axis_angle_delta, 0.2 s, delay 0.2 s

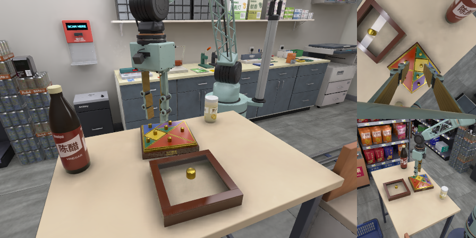R 742 -128 136, 1 0 -100, -21 -98 0, 53. Base. Camera 1291 192 425, -83 -35 -44, -39 92 -1

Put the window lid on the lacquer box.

position: 6.0 7.5 -0.1; rotation: 0.05 0.30 0.95 1.4
base: 0.0 0.0 0.0
